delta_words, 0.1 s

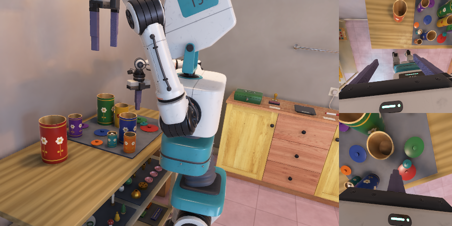R -139 532 1479, 0 100 0, 80 0 60, 0. L -213 122 951, 0 100 0, 24 0 97, 128. Base. Camera 676, 3 35 94, 100 -9 0

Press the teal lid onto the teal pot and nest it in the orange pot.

R right 17 down 27 away 21 tipnear 1 tipright 1 open 31 L away 1
